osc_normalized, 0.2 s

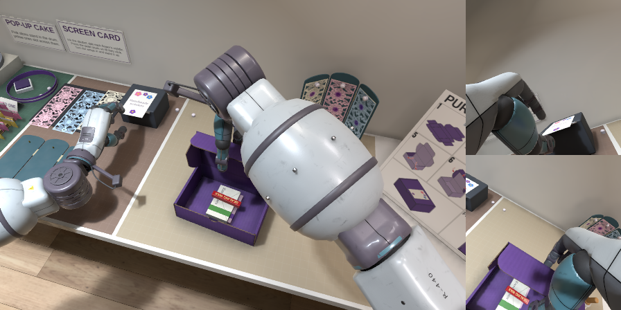R 675 -215 208, -20 2 -98, 97 -11 -20, 45, tips 22 13 153, 21 103 155, 9 54 92. L 784 133 102, 82 4 -57, -56 -20 -81, 19, tips 22 -31 153, 23 -85 154, 9 -54 93. Base. Camera 236 -320 745, 62 14 -77, 26 -97 3

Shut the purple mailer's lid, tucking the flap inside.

[-0.120, 0.016, -0.035, 0.014, 0.098, 0.000, 0.26, 0.000, 0.000, 0.000, 0.000, 0.000, 0.000, 0.000, 0.000, 0.000, 0.000, 0.000, 0.000, 0.000, 0.000, 0.000, 0.69, 0.000, 0.000, 0.000, 0.000, 0.000, 0.000, 0.000, 0.000, 0.000, 0.000, 0.000, 0.000]
